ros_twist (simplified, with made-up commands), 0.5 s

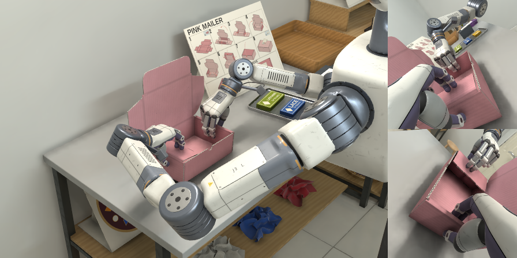R 537 -59 39, 9 14 -99, 10 98 15, 4, tips 17 37 124, 23 55 123, 6 56 123, -10 45 57, -22 42 51. L 535 156 84, 0 -41 -91, 0 91 -41, 50, tips 15 -15 124, 24 -79 125, 6 -79 125, -10 -41 66, -22 -39 60. Base. Camera -240 1121 967, 49 -68 -54, -81 -59 0

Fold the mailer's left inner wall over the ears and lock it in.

right_twist: {linear: {x: 0.000, y: 0.000, z: 0.000}, angular: {x: 0.00, y: 0.00, z: 0.00}}
right_gripper: {position: 0.000}
right_thumb: {thumb_x: 0.000, thumb_y: 0.000, thumb_z: 0.000}
right_index: {index_x: 0.000, index_y: 0.000, index_z: 0.000}
right_middle: {middle_x: 0.000, middle_y: 0.000, middle_z: 0.000}
right_ring: {ring_x: 0.000, ring_y: 0.000, ring_z: 0.000}
right_little: {little_x: 0.000, little_y: 0.000, little_z: 0.000}
left_twist: {linear: {x: -0.001, y: -0.001, z: -0.011}, angular: {x: 0.11, y: 0.00, z: 0.00}}
left_gripper: {position: 0.049}
left_thumb: {thumb_x: 0.000, thumb_y: 0.000, thumb_z: 0.000}
left_index: {index_x: 0.000, index_y: 0.002, index_z: 0.000}
left_middle: {middle_x: 0.002, middle_y: 0.001, middle_z: 0.000}
left_ring: {ring_x: 0.000, ring_y: 0.000, ring_z: 0.000}
left_little: {little_x: 0.000, little_y: 0.000, little_z: 0.000}
cmd_vel: {linear: {x: 0.000, y: 0.000}, angular: {z: 0.000}}
